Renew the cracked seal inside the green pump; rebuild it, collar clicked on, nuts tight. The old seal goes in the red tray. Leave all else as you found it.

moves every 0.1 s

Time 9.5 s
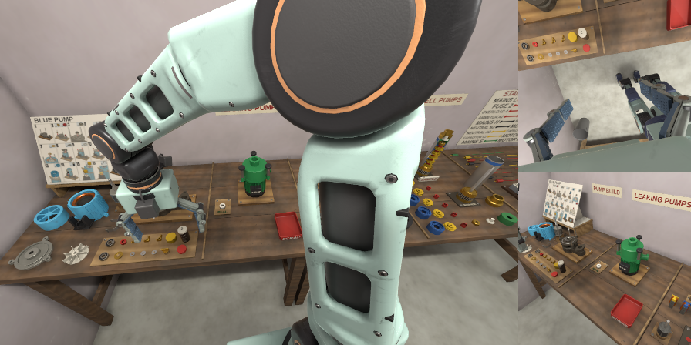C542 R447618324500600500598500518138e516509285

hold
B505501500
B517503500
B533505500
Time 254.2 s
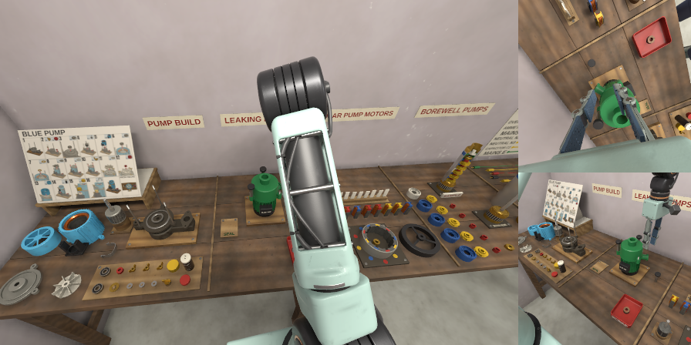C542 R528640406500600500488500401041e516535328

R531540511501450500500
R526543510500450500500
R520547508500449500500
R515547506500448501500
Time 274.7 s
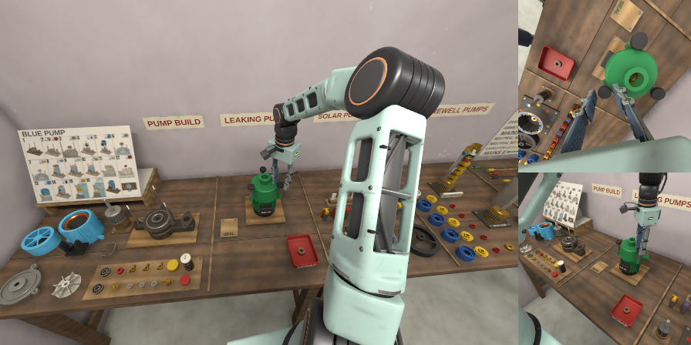C542 R523644396500600500415500553038e548531323

R500500500500443500500
R500500500500447500462
R500500500500466500500
hold
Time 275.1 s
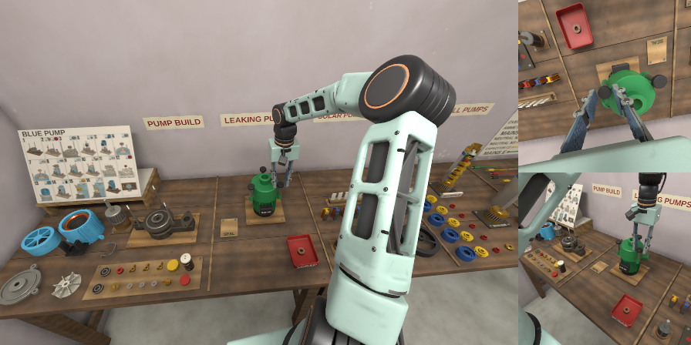C542 R524644396500600500401501484030e554534324

hold
R500500500
hold
hold
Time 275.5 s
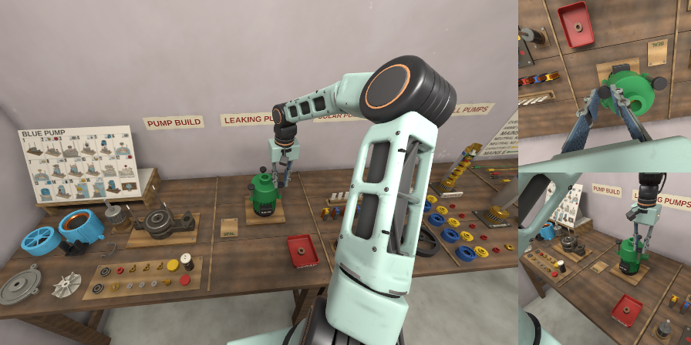C542 R524644396500600500402500483026e554534324

hold
R500500500500523500500
R500500500500547500500
R500500500500555500500
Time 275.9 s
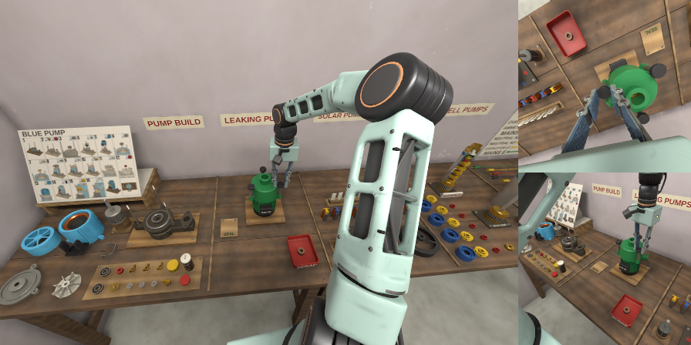C542 R523644396500600500401500517026e551533324

R500500500500556500500
R500500500500556500500
R500500500500555500500
R500500500500555500500
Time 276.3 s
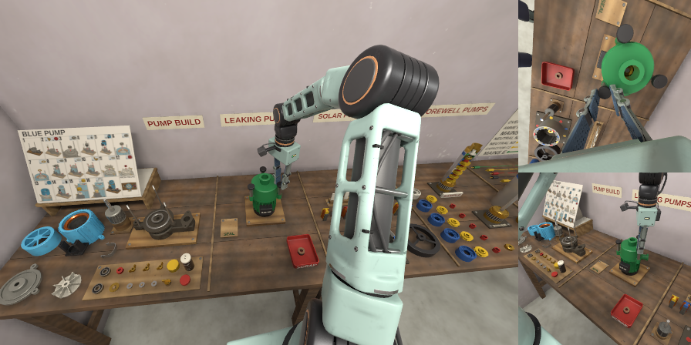C542 R523644396500600500447500585026e544530323

R500500500500556500500
R500500500500556499500
R500500500500556499500
R500500500500556499500
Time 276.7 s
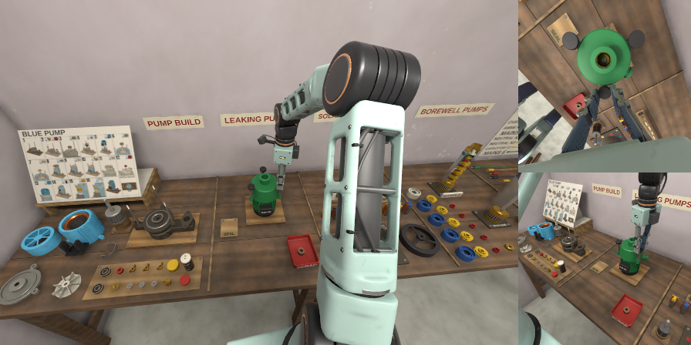C542 R523644396500600500519500598026e537528322

R500500500500556499500
R500500500500556499500
R500500500500556500500
R500500500500555500500
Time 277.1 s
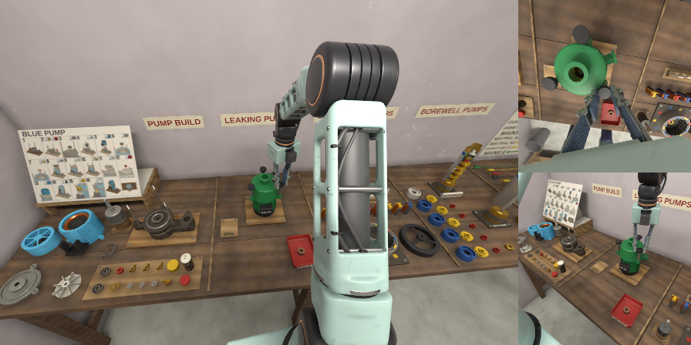C542 R523644396500600500591500541026e530527322

R500500501500555499500
R500500501500555499500
R500500501500555499500
R500500500501555499500e488500499
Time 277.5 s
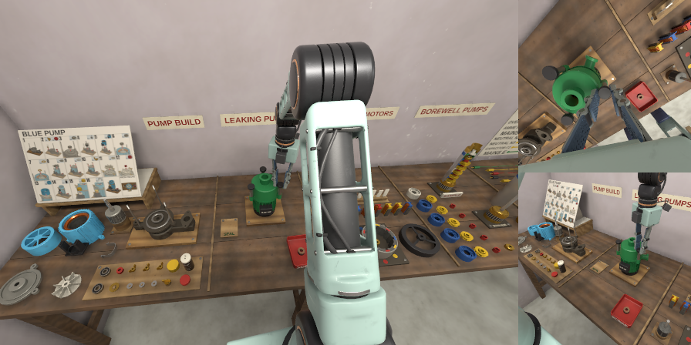C542 R523644396499600500591501459026e523527322

R500500500501555499500
R500500500500555499500
R500500500500557499500
R501500500500556499500
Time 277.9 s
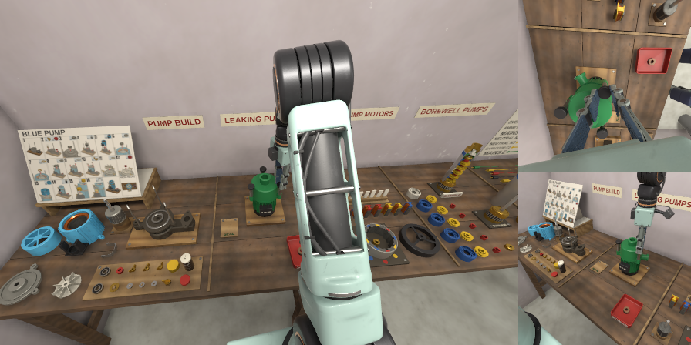C542 R523644396500600501529501404026e517528321

R501500500500556499500
R501500500500556500500
R501500500500556500500
R500500500499555499500
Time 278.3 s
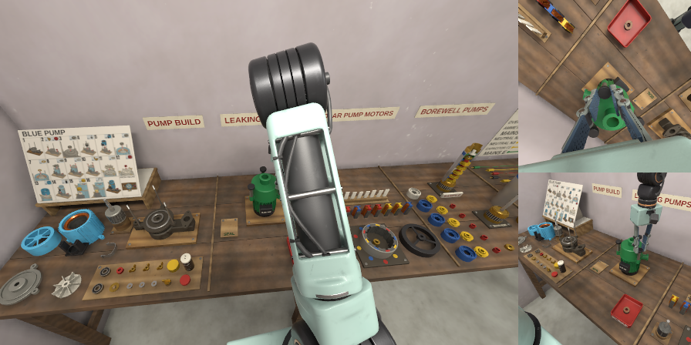C542 R523644396499600501448500415026e511529321

R500500500499552499500
R500500500500532500500
R500500500500511500500
hold
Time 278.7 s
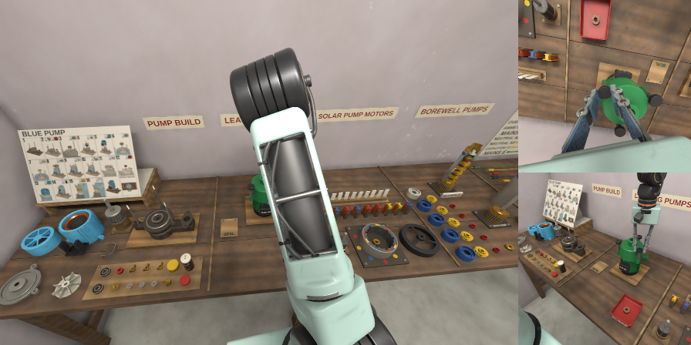C542 R523644396500600500414500450026e506531321

hold
R501500500500509500500
R501500500500518500500
R500500500500521500500
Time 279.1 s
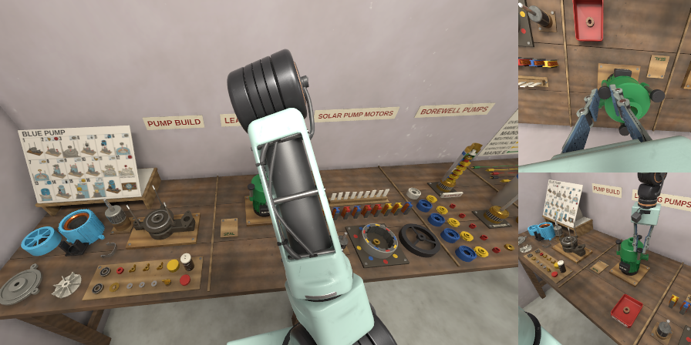C542 R523644396500600500407500462025e505531321

R500500500500520499500
R500500500500513499500
hold
hold
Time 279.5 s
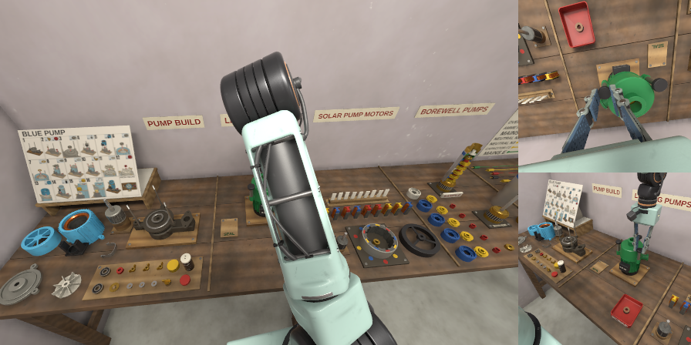C542 R523644396500600500402500480025e503532321

R500500500500501500516
hold
hold
hold
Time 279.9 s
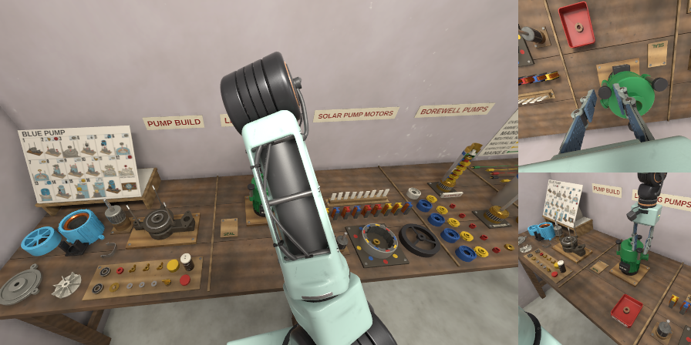C542 R523644396500600500402500481041e503532321

R500500500
hold
hold
R500488500
R500475499
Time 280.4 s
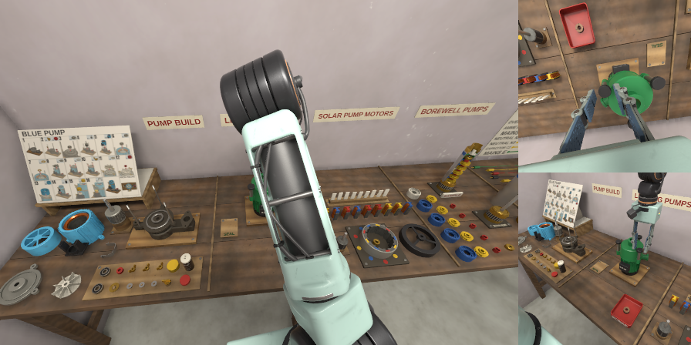C542 R523641396500600500402500481041e503531320

R500465496
R501461491500500500540
R501460483500500500540
R501465474500500500540
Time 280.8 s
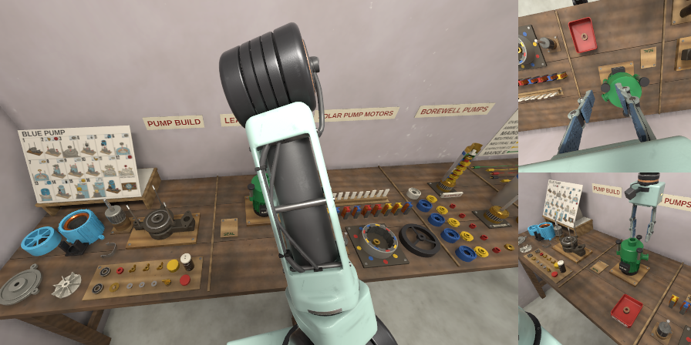C542 R523624390500600501402500481056e505523311

R501473471500500500540
R502482472499500500540
R502491478499500500540
R501496486499500500540
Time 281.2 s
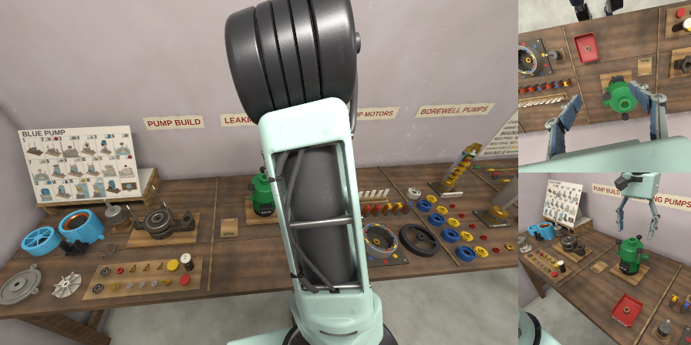C542 R524617380500600501402500481104e509515299

R500499494499500500534
hold
hold
hold
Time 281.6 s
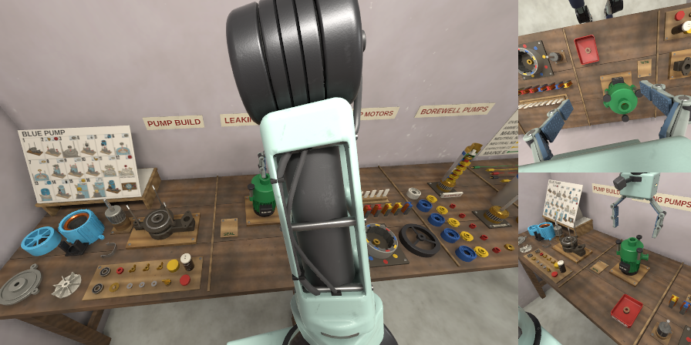C542 R524617379500600500402500481138e509515298

hold
hold
hold
hold
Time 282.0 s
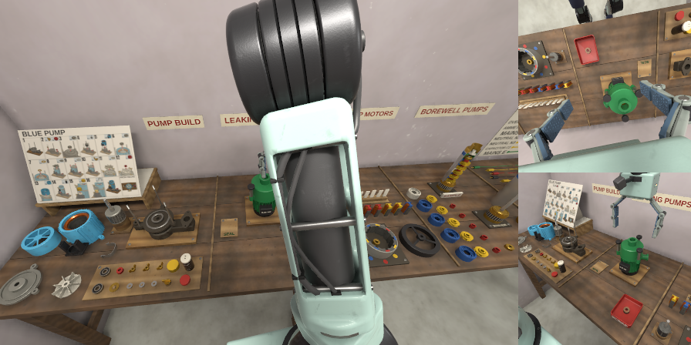C542 R524617379500600500402500481138e509515298

hold
hold
hold
hold
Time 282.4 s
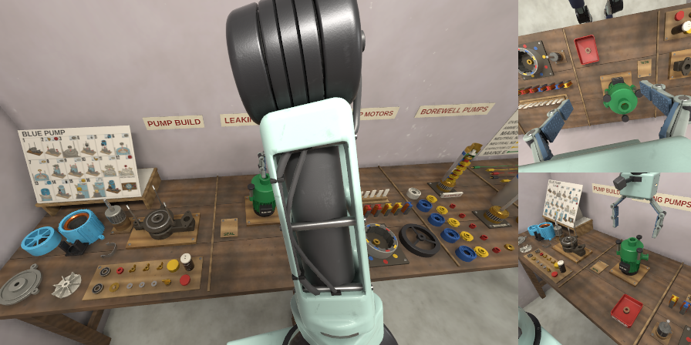C542 R524617379500600500402500481138e509515298

done
